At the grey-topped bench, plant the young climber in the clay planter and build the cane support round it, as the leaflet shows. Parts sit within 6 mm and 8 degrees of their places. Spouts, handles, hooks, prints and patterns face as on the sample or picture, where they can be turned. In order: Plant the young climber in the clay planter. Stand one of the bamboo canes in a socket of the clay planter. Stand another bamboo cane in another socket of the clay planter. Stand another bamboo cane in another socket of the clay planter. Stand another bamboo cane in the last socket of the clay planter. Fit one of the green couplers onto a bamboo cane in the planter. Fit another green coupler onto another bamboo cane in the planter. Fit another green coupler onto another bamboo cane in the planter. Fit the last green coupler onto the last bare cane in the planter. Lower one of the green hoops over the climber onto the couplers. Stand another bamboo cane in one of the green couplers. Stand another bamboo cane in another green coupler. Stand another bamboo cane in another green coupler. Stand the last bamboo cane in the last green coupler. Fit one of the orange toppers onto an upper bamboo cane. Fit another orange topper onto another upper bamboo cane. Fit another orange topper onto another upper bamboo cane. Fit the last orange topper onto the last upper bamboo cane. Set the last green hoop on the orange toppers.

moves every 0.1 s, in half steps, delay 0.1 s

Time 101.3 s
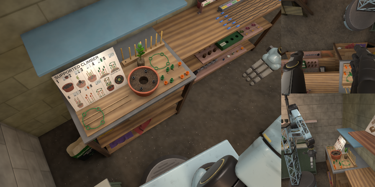C564 R660723385500600499410500456152t500408676i530590678m500590678r470590678e628566316

hold
B495500500
B485500500
B478500500
B480500500
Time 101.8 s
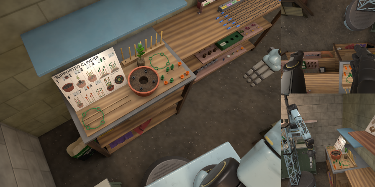C564 R662723381500600499410500456152t500408676i530590678m500590678r470590678e630566312

hold
hold
hold
hold
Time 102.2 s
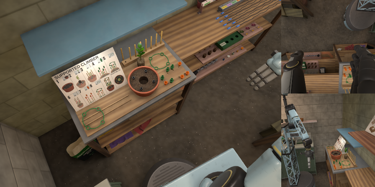C564 R663723379500600499410500456152t500408676i530590678m500590678r470590678e632566309

hold
hold
hold
hold
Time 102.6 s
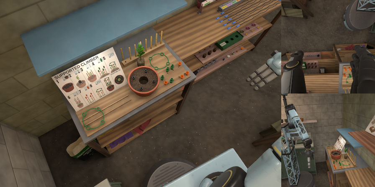C564 R663723379500600499410500456152t500408676i530590678m500590678r470590678e632566309

hold
hold
R487484496500508500500
R472468492500516500500
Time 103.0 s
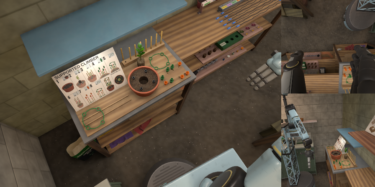C564 R663722378500600499409500458152t500408676i530590678m500590678r470590678e631565309

R453444485500530500500
R438430479498542500500
R430420478496554501500
R428420479496564501500
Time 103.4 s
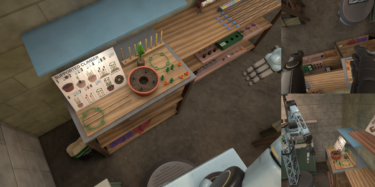C564 R651708375500600499401500487152t500408676i530590678m500590678r470590678e618551306

R426422479496570501500
R426426481494572503500
R429432485494572503500
R429438487494572503500
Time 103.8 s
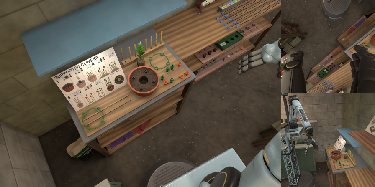C564 R635692371499600497408500540152t500408676i530590678m500590678r470590678e600538302

R429442487495572505500
R431444488495572505500
R431448488495572505500
R432452492497574505500
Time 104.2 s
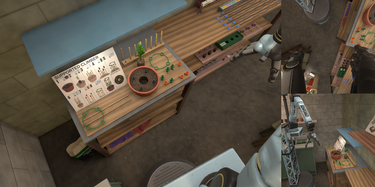C564 R620680368494600497443500582152t500408676i530590678m500590678r470590678e586529297

R430456493497574507500
R430456495499572506500
R428460495499572504500
R427462497499572504500
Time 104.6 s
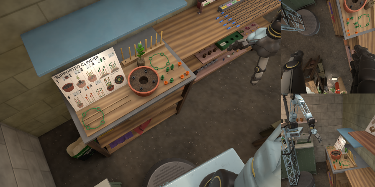C564 R605670367490600500495499600152t500408676i530590678m500590678r470590678e574523290

R425464499499572506500
R425466499501572506500
R427468501503572508500
R427472501505572509500
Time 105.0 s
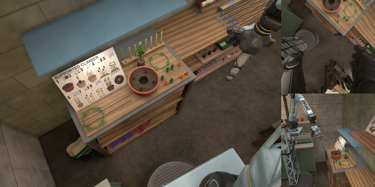C564 R588663367488599507547499588152t500408676i530590678m500590678r470590678e565518281

R430474503508572511500
R432478504510570511500
R434480506512566510500
R434482508514562510500
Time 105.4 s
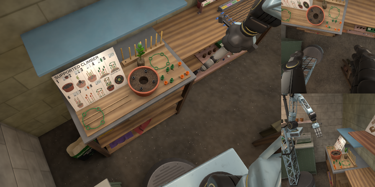C564 R575658369488597519582499557152t500408676i530590678m500590678r470590678e560515273

R439486509513554508500
R445490509513544506500
R449492510513538504500
R447492512515534504500
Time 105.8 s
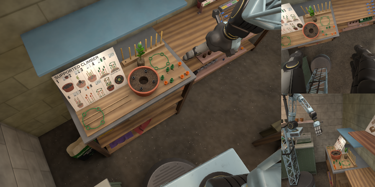C564 R561655371494594533598500518152t500408676i530590678m500590678r470590678e555513263

R440492517519524503500
R435494522523516503500
R439498524523510503500
R454500519518504501500
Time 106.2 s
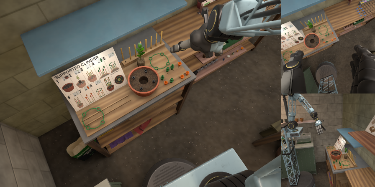C564 R548654376498588548600500504152t500408676i530590678m500590678r470590678e551512260

R468502517514500500500
R474502518512498502500
R474502518512498502500
R474504516512500500500
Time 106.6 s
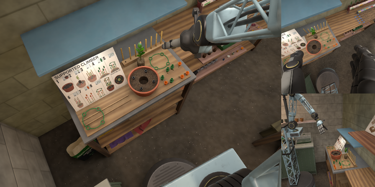C564 R542655380498583556600500504152t500408676i530590678m500590678r470590678e548513262

R470504517514498500500
R469506525518494501500e483506523
R475512536521488503500e485510537
R474514542523484505500
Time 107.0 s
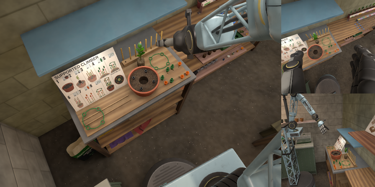C564 R536656386495575565600499509152t500408676i530590678m500590678r470590678e544514267

R477518550525480504500
R485524561527476504500e489528585
R492526564525476506500e492534592
R496524555519480507500
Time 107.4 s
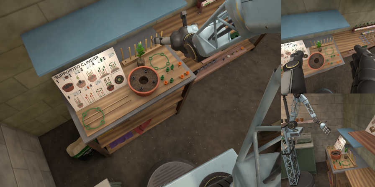C564 R532660399481562576597499525152t500408676i530590678m500590678r470590678e541520284

R502516538513488506500
R505506517507494503500
hold
hold
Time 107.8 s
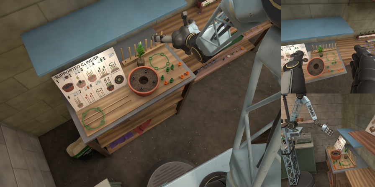C564 R532662404475558578595500531152t500408676i530590678m500590678r470590678e542523291

R500500500
R500502500
R500508500e496508501
R500516500e496518499
R500526500e500526498
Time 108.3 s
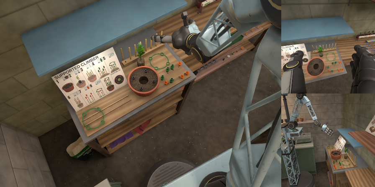C564 R532664404475557578595500531152t500408676i530590678m500590678r470590678e542525291

R502534500e502534498
R502542500e500542502
R500550500e497546509
R500550500e497546509
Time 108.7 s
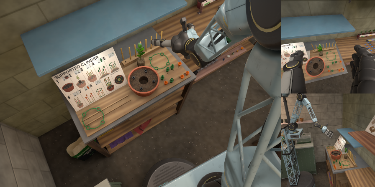C564 R532672404475557578595500531152t500408676i530590678m500590678r470590678e542533292

R500546500e499544504
R500542500e500542500
R500540500e500542500
R500538500e500540498
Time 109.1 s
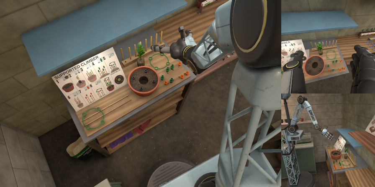C564 R532682404475557578595500531152t500408676i530590678m500590678r470590678e541543293

R500540500e500540500
R500540500e500540500
R500542500e500542500
R500540500e502542498
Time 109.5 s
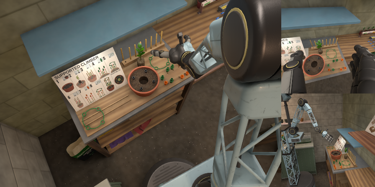C564 R532691404475557578595500531152t500408676i530590678m500590678r470590678e541552293

R500542498e500542498
R502542500e500542500
R500544500e500542502
R500540500e500540498
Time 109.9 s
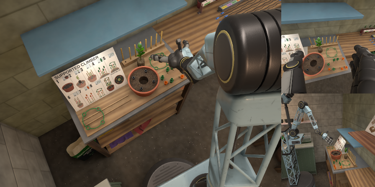C564 R532699404475557578595500531152t500408676i530590678m500590678r470590678e541559293

R500538500e499540496
R500540500e500542500
R500540500e500542500
R500540500e500540500
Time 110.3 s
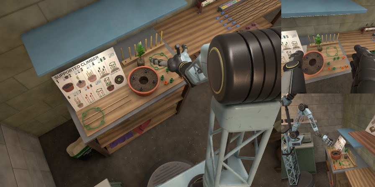C564 R532708404475557578595500531152t500408676i530590678m500590678r470590678e541568293

R500538500e502540500
R500540500e500540500
R500542500e500542500
R500536500e501540494
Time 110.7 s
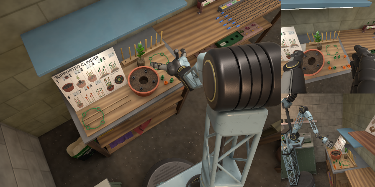C564 R532718404475557578595500531152t500408676i530590678m500590678r470590678e541579293

R502526500e504534487
R502516498e503522491
R500508498e502508498
hold
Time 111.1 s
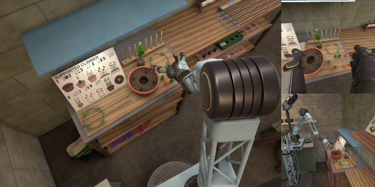C564 R532723404475557578595500531152t500408676i530590678m500590678r470590678e542583291

hold
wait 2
Ri500505498r500505498
Ri500516492r500516492
Ri500517491r500517491
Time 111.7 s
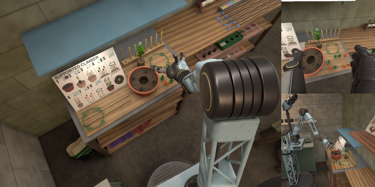C564 R532723404475557578595500531152t500408676i530596676m500590678r470596676e542583291

Ri500526483r500526483
Ri500519487r500519487
Ri500515489r500515489
hold
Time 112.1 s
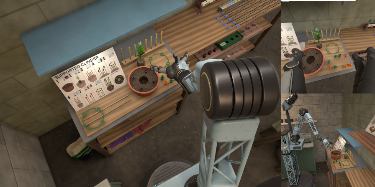C564 R532723404475557578595500531152t500407676i530622659m500590678r470622659e542583291

hold
R497506505t500502500m500499500
R491512509502498498500t500505500m500495500
R484520517t500508500m500492500
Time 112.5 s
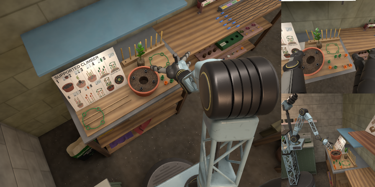C564 R531724405475557578595499531152t500410676i530625657m500588678r470625657e541584293

R479526521502498500500t500509500m500491500
R475530524502496498500t500510500m500491500
R474534526504494497500t500509499m500490499
R470536529504494497500t500507499m500490499
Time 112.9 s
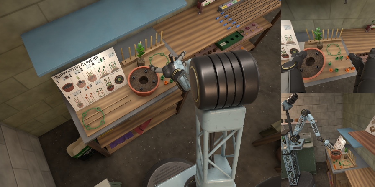C564 R526730410473557578594498534130t500422676i530625657m500575678r470625657e537590301

R470538531504494497500t500506500m500490500
R470538531503492495500t500506500m500490500
R470538531503492495500t500507500m500489500
R470538531504494497500t500508500m500489500
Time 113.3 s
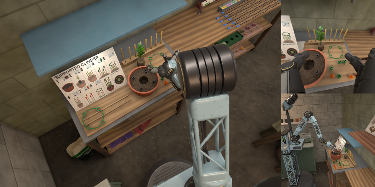C564 R520739417471556578592494539109t500429676i530625657m500562678r470625657e532597311

R470538531504496497500t500508500m500489500
R470538531504496497500t500509500m500489500e467540535
R470538531504496497500t500509500m500489500
R470538531t500509500m500488500
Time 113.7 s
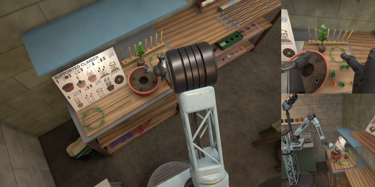C564 R513747424469554578590491542087t500438676i530625657m500548678r470625657e526606319

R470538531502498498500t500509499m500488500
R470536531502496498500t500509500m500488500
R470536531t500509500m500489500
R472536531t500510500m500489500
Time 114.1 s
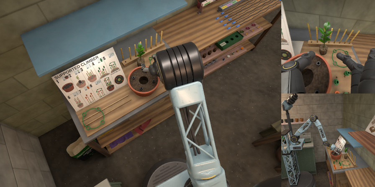C564 R506755431468554578589490544062t500448676i530625657m500534678r470625657e522614325

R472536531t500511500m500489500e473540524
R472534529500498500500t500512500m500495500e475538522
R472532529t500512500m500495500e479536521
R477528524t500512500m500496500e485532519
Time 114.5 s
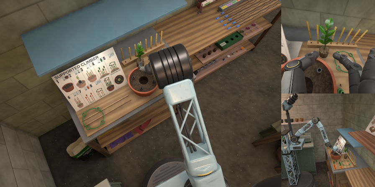C564 R500763437467554577589490545040t500461676i530625657m500525678r470625657e517622331

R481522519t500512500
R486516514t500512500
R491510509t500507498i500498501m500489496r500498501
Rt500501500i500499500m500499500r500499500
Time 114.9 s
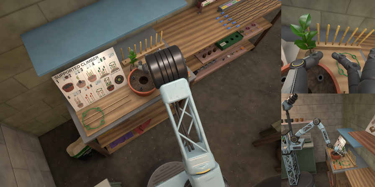C564 R497767441467554577589490545022t500474676i530624658m500519677r470624658e515627333

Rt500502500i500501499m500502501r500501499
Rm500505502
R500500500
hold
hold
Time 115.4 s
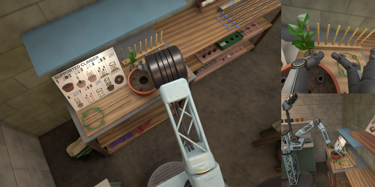C564 R497767441467554577589490545022t500476676i530625656m500521678r470625656e515627333

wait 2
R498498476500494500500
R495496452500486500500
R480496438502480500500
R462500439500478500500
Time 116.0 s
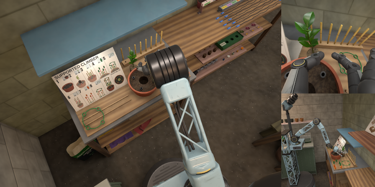C564 R496766436464554576587490549022t500476676i530625656m500521678r470625656e516625332

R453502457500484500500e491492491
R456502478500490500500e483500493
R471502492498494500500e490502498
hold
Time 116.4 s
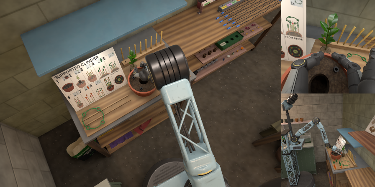C564 R487767426455554571580489559022t500476676i530625656m500521678r470625656e515623330

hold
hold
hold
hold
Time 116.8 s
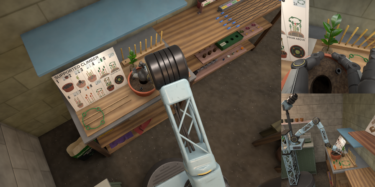C564 R486767426455554570580490559022t500476676i530625656m500521678r470625657e515623330

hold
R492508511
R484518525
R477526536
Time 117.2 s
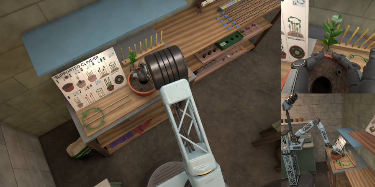C564 R484768429454554570580490560022t500476676i530625656m500521678r470625657e514625332

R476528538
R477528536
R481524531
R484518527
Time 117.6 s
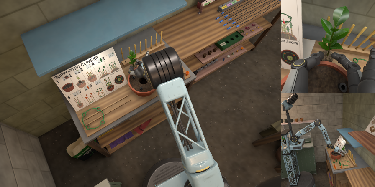C564 R480774437454555570580490560022t500476676i530625656m500521678r470625657e513633336

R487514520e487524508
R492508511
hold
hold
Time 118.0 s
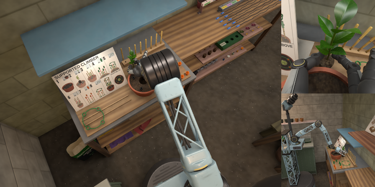C564 R478776440454554570580490560022t500476676i530625656m500521678r470625657e511636337

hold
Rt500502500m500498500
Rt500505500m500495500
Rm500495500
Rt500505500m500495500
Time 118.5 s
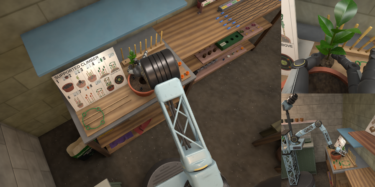C564 R478776439454554570580490560016t500478676i530625656m500518678r470625657e511636337

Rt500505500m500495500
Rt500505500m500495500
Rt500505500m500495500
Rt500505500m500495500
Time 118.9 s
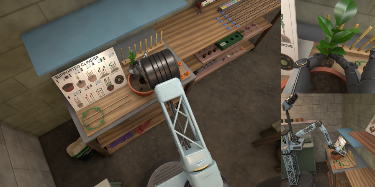C564 R478776439454554570580490560005t500484676i530625656m500512678r470625657e511636337

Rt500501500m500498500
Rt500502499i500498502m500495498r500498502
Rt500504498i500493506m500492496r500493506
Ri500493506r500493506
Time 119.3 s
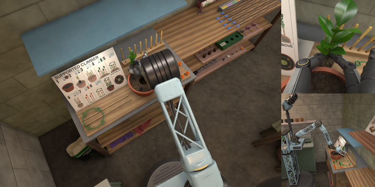C564 R478776439454554570580490560001t500486676i530624657m500510678r470624657e511636337

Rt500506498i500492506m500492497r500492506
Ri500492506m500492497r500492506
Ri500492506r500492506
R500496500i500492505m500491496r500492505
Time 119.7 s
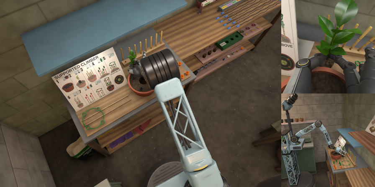C564 R478776439454554570580490560000t500487676i530613667m500510678r470613667e511636337

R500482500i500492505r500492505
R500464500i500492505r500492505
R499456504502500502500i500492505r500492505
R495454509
